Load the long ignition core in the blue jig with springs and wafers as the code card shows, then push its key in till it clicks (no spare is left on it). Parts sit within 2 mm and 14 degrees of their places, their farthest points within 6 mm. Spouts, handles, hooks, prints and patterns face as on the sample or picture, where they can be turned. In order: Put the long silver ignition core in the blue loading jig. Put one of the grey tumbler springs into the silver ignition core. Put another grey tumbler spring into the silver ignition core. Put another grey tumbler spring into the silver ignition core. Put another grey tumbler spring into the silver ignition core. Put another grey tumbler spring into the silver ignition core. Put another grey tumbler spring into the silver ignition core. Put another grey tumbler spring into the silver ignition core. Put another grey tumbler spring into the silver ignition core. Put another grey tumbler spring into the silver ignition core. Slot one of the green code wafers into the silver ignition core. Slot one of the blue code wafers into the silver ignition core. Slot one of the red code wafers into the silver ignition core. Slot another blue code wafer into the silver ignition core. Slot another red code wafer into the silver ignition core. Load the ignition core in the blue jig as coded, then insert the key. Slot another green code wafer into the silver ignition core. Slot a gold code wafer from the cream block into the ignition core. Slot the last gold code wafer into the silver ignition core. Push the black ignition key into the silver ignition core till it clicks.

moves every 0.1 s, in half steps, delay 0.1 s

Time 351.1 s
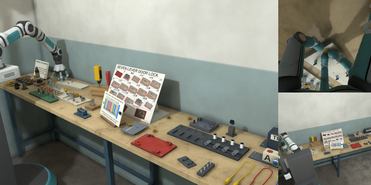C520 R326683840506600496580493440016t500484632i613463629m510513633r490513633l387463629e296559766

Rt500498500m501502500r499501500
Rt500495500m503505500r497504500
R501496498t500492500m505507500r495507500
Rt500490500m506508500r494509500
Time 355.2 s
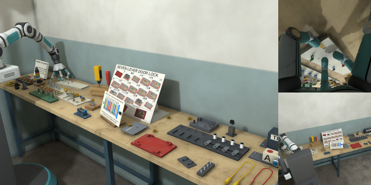C520 R329682838522596484577473442040t500471632i613463629m516522633r483523633l387463629e292562768

R499492497t500504500m498497500r502497500
R499488497499500502500t500507500m496494500r504494500
R499492497502500505500t500510500m494492500r506492500
R498498499506500507500t500507500m497496500r503496500
R497500501506500507500m497496500r503496500
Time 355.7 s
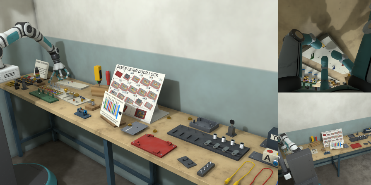C520 R329681838520597485578475442028t500478632i613463629m513518633r487518633l387463629e292561768

R497500501507500509500t500499500m499499500r500499500
R497502501507500509500t500500499i498501502m499498499r501498499l502501501
R497500501507500509500t500501500i501500500m499499500r501499500l500501500
R496500500507500509500t500501500m499499499l500500499
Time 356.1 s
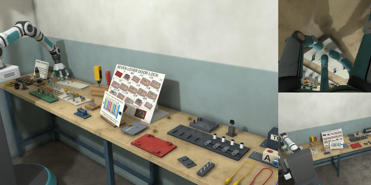C520 R328682839514598489579482441021t500481632i612463629m511515633r489515633l388463630e294559767

R496500500507500509500i498501502m499499499r501499499l501500501
R496502500506500507500m499499499r501499499l503501503
R497502501506500507500t500502500i501500499m499499500r501498500l499500499
R498504499504500506500t500501500i502499498r500499500l500500501
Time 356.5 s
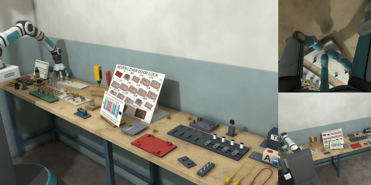C520 R327682840508599494580490440019t500482632i610464632m510513632r490514632l389464631e295558766

R499504497i501499499r500499500l502500501
R496504500i503499497l498499499
R493500501t500501500i502500498r501499500l500500501
R493498501i503499497r500500501l497499498
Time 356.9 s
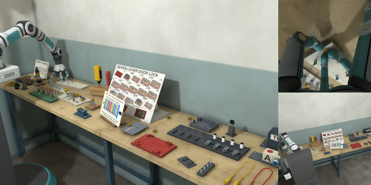C520 R326683840506600496580493440017t500483632i610464632m509513632r490513632l390464631e296559766

R495498502t500499500r500501500
Rt500496500m502503500r498504500
R501496498t500490501i503499497m506508501r494509501
Rt500487501i503499497m508510501r492511501
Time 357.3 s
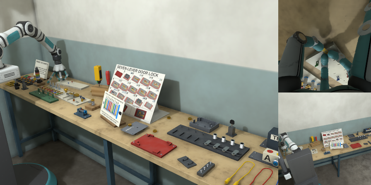C520 R325684841506600496580493440018t500482632i611464631m509513632r490514632l388464630e295559766

Rm507510501
Rr496505500
hold
hold
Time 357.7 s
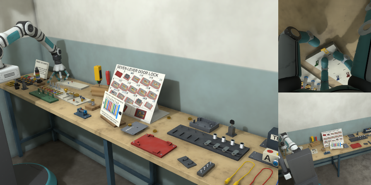C520 R325683841506600496580493440043t500470633i611464630m517524633r483524633l388464630e295559766

R501496496
R501496496499500497500
R504498495496500494500
R502500494494500493500
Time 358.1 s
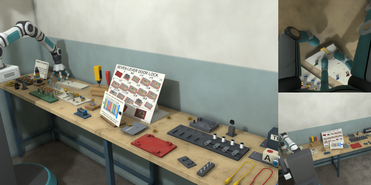C520 R326683841507600495580491440046t500469633i612464630m518525633r482525633l388464630e295559766

R504500495494500493500
R505500493497500492500
R505502493497500492500
R502502494494500493500
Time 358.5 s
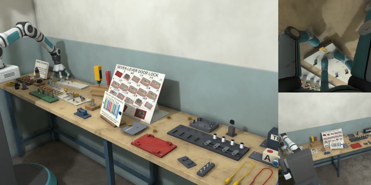C520 R327684840512599491579486441046t500469633i612464630m518525633r482525633l388464630e294560767

R502502494494500493500
R504500495495500491500
R504500495497500492500
R502500494496500494500
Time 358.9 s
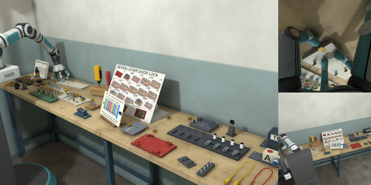C520 R327684839517598487578479441045t500469633i612464630m518525633r482525633l388464630e293563768

R505500493494500493500
hold
hold
Rm501500500
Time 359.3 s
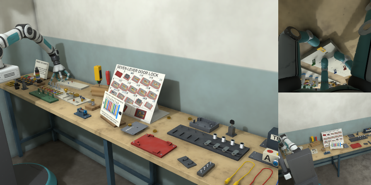C520 R328685839521596484577473442045t500469633i612464630m518525633r482525633l388464630e292564769

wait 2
R501498496499500497500
R505498493497500497500
R505498493
R505498493
R504498495t500500499
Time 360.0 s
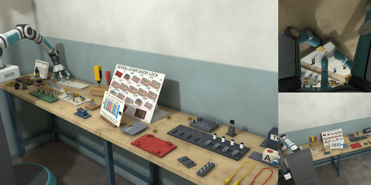C520 R329685838523596483577472443045t500469633i612464630m518525633r482525633l388464630e291565769

R504498495
R501494496
R501492496502500501500t500499500
R501490496503500503500
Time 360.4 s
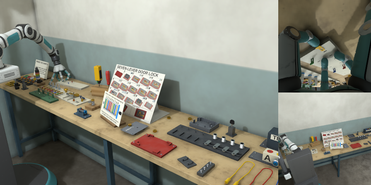C520 R329684838523596483577472443045t500469632i612464630m518525633r482525633l388464630e292564769

R504490495504500506500
R503490497504500506500
R501490496505500504500
R501490496503500503500t500501500
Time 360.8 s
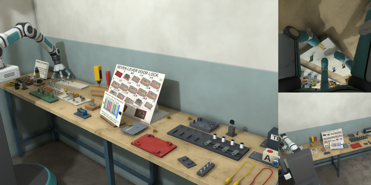C520 R330683837520597485578475442046t500469632i612464630m518525633r482525633l388464630e293562768

R502492494
R504494495
R507496494
R507496492
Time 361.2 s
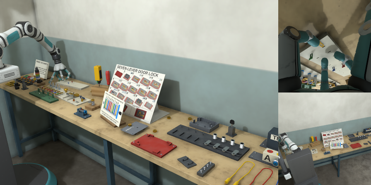C520 R330682837518597486578477442045t500469632i612464630m518525633r482525633l388464630e294560767

R506496491
R505496493
R506498496
hold
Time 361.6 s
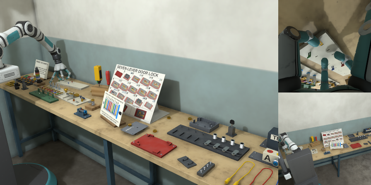C520 R331681836518597486578477442045t500469632i612464630m518525633r482525633l388464630e294559767

R501498496
hold
hold
R501488498500496500500i501500499m499499500r501499500
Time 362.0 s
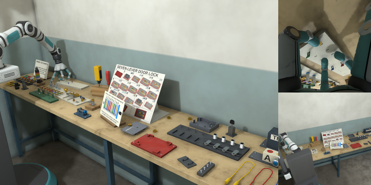C520 R332681836518597486578477442045t500470632i612464630m518525633r482525633l388464630e294559767

R499478497499492502500t500503500m497496500r503496500
R499480497499482504500t500507500m495493500r505493500
R499490497496472505500t500509500m493491500r506491500
R499492497495466507500t500505501m497496500r503496500
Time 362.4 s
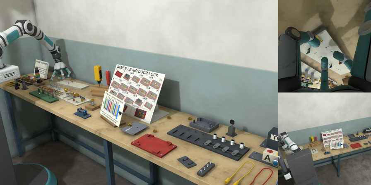C520 R332679836518598487582478448038t500473632i611464631m516522633r485521633l388464630e294557766

R496492499495464507500t500504501m497496500r503496500
R496492499497464507500t500504500
R496494499497466507500t500501499i501499499m499498499r501498499l500500499
R499496497495466507500t500501500i502499498m499499500r501499500l499500499
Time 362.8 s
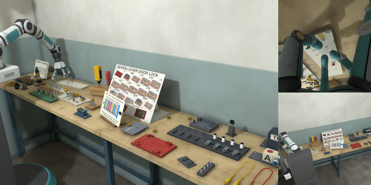C520 R331678836517598488593480469025t500479633i611464631m512516633r488516633l388464630e294555765

R499496497495464507500t500501500i503499497l498499498
R497494497495464507500i502500498
R497494497498466506500l497499497
R496496499498466506500i502499498l499500499
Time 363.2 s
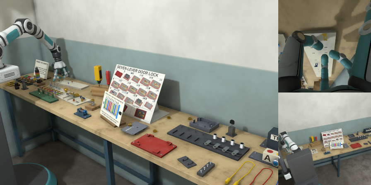C520 R331677836515598489599485495021t500481633i612464630m511515633r489515633l389464631e295554765

R498496499498466506500
R498496499498464506500l499500499
R497494497496464505500i501500499
R497496497496466505500
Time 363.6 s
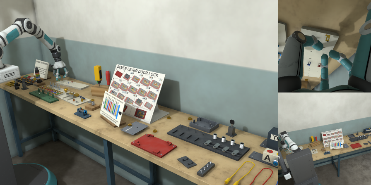C520 R330676836513599491596489525021t500481633i613463629m511515633r490515633l389464631e295553765

R496496499498466506500
R496498499498464506500
R496496499498464506500i502499498
R497496497498466506500
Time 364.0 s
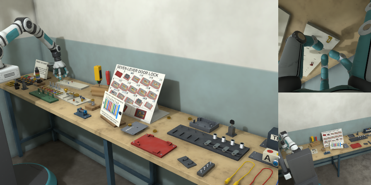C520 R329676836512599491588493546021t500481633i611464631m511515633r490515633l389464631e295553764

R499496497498466506500
R498498499498464506500
R496498499498464506500
R496496499499466504500
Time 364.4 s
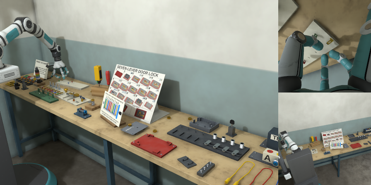C520 R328676837510599493570498571021t500481633i613463629m511515633r490515633l389464631e295552764

R496496499499466504500
R496496499499464504500
R498496499500464504500
R498496499500464504500
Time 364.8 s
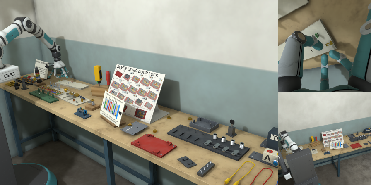C520 R327676837509599493549501587021t500481633i613463629m511515633r490515633l389464631e295551764

R499498497499466504500
R496498499499466504500
R496498499499464504500
R496498499499464504500
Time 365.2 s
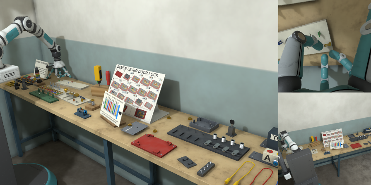C520 R327676837507600495524503597021t500481633i613463629m511515633r490515633l389464631e295551763

R498500499500464504500
R500500500500464504500
R501500498500466504500
R501500498499466504500
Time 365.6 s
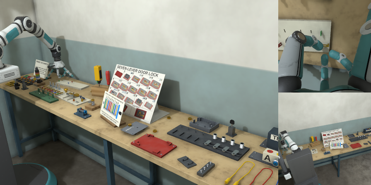C520 R326676838505600496497504600021t500481633i613463629m511515633r490515633l389464631e295551763

R503502499499464502500
R502502501501464503500
R503500499500464504500
R503500499501464503500
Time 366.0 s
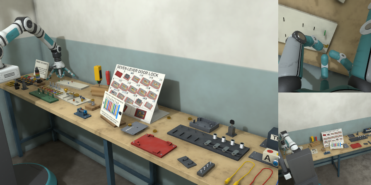C520 R326677838504600497470504595021t500481633i613463629m511515633r490515633l389464631e296552763

R503502499501466503500
R503502499501466503500
R503502499501464503500
R503502499501464503500
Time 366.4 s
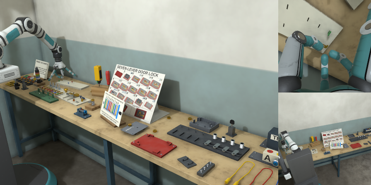C520 R327677838502600498446503584021t500481633i613463629m511515633r490515633l389464631e297552763

R503502499501464503500
R501504498501466503500
R501506498501468503500
R501512498502480501500
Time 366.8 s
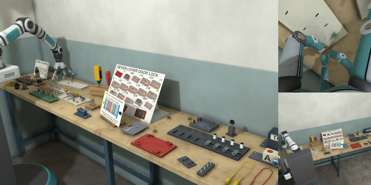C520 R327678839501600499426501567021t500481633i613463629m511515633r490515633l389464631e297553763

R501514498
R499510497
R501502498
hold
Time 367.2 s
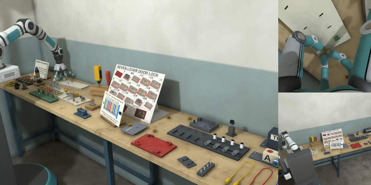C520 R327681839500600500420500560021t500481633i613463629m511515633r490515633l389464631e298555764

hold
R501502498
R501506498
R498508499
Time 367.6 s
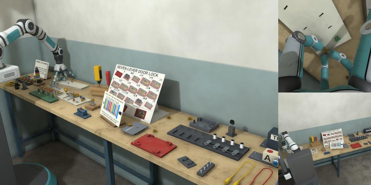C520 R327682839500600500420500560021t500481633i613463629m511515633r490515633l389464631e298555764

R498506499
R497502501
R495498502
R495498502
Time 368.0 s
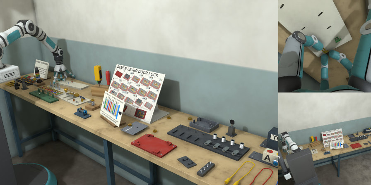C520 R327683839500600500420500560020t500481633i613463629m511515633r490515633l389464631e298557765

R496498500497500497500
R496500500490500487500
R494502500483500478500
R496502500480500475500
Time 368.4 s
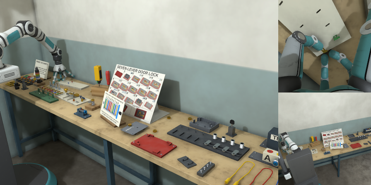C520 R326684840507600495420508560020t500481633i613463629m511515633r490515633l389464631e296558766

R497502501481500473500
R497502501483500474500
R496502499486500477500
R497500497488500482500
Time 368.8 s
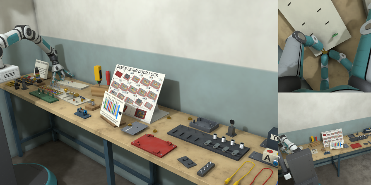C520 R325684840525595481424532557020t500481632i613463629m511515633r490515633l389464631e289566770

R499500497490500487500
R501498498494500493500
hold
hold
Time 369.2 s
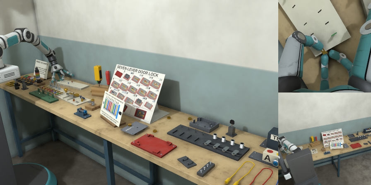C520 R325685840532591475427541555020t500481632i613463629m511515633r490514633l389464631e286572771

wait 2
R499500497
Rm500500499
hold
Rr499501500
hold
Rm501501501r499502500
R501500496499500497500m500501501r500501500
R501500496498500495500t500502499i498501502m499499500r501499500l500500499
R499500497496500494500i496501504r501499500l502501502
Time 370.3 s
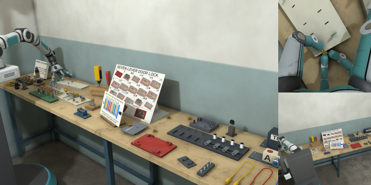C520 R325685840533591475427541555020t500481632i613463629m510514632r489514632l389464631e286572772

R499500497494500493500i495502504l502501502
Ri496501504r501499500l501500501
Rt500501500l501500501
R502500494499500497500r501500500
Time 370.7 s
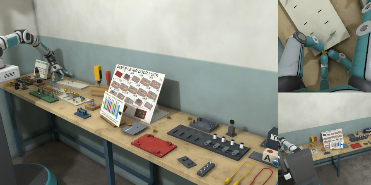C520 R325684840536589473429545554016t500483632i607465635m510512631r490512631l392465634e285575772

Rr501500500
Rt500501500i499501501l501500501
hold
Rm499500500
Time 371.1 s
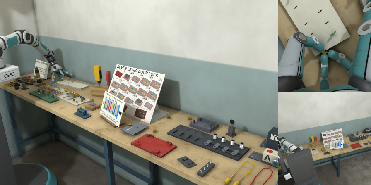C520 R325684840537589472429546553015t500484632i607465634m509513631r491512631l393465634e285575772

R501500496500500500500
R501500496501500503500r501500500
hold
Rr501500500
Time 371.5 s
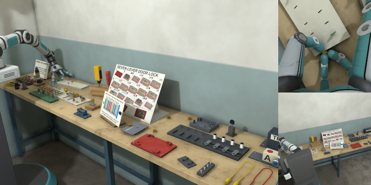C520 R325685840536589473429545553014t500485631i606466635m509512631r491512631l393465635e285575772

hold
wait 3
R501496496503500503500
R501494496504500506500
R503494497506500507500t500499500i502499498m501501500r499501500l499500499
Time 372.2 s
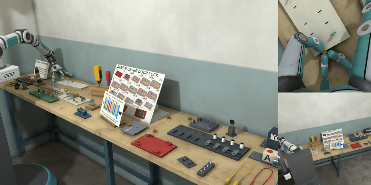C520 R325685840535590473428544554014t500485631i606466635m509512631r492512631l393465635e285574772

R501498496506500507500t500497501i505498496m502502501r498502501l496499496
R501498496504500506500t500496501i506498494m503503501r497504501l495499495
R501498498505500504500i505498495l495498495
R501500498503500503500
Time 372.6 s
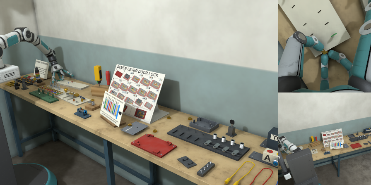C520 R325684840531592476426539555019t500482632i610465632m510514632r490514632l391465632e287570771

R499500497
R498500499
R496500500
hold
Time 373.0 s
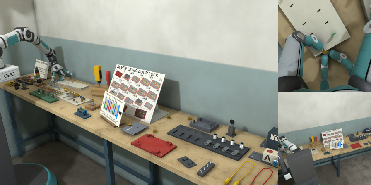C520 R325685840530593478426537556023t500481632i612463629m511515632r489516632l388463629e287570771

R499498497502500501500
hold
hold
R504498495
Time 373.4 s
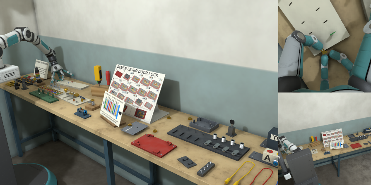C520 R324685840529593478426537556023t500481632i612463629m511515632r489516632l388463629e287570771

R507498492
R508498490
R506498491
R505498493
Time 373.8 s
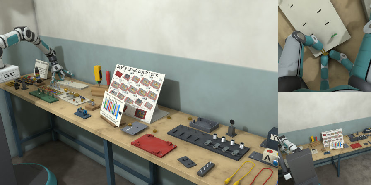C520 R325685840529593478426536556022t500481632i612463629m511515632r489516632l388463629e288569771

hold
R501498496503500503500t500500501
R501496496507500509500
R501496496510500513500
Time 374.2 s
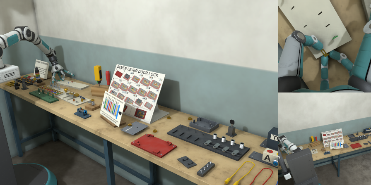C520 R326685839529593479425536556022t500481632i612463629m511515632r489516632l388463629e288568771

R501496496510500513500
R501496496508500512500
R501496496508500512500
hold
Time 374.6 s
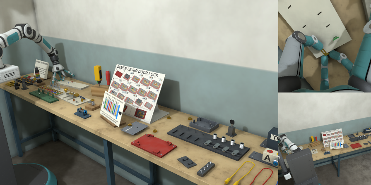C520 R326684839520597485423525558022t500481633i612463629m511515632r489516632l388463629e291563769

R501498496503500503500t500499500
hold
hold
R501498498t500499501
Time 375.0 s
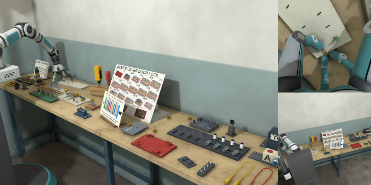C520 R326684839517598488422521559022t500481632i612463629m511515632r489516632l388463629e292562768

Rt500501500m499499500r501499500
R501498498499500497500r500499500
R501496498497500497500t500502499i497501503m499499499r501499499l503501503
R498496499496500494500t500502499i496502504r501498499l504502504
R496498499494500493500i495502505m499499499l505502504
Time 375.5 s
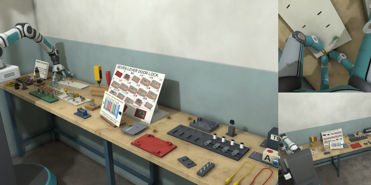C520 R326684839518597486422523558020t500482632i611464630m511515632r489515632l389464630e292562768

R496500500495500491500i494502505l506502505
R497500501494500489500l505502504
R496500499492500488500t500499501i505498495m501501501r499501501l494498495
R496500499490500487500t500501500i505498496m500499500r501500500l495498496
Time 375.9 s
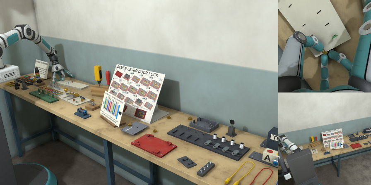C520 R326684840525595481424531557018t500483631i605466636m510514631r490514631l395466636e289565770

R496502500490500487500i501500499l499500499
R497500501492500488500i495502504r501499500l505502504
Ri496501504l506502505
Ri495501504
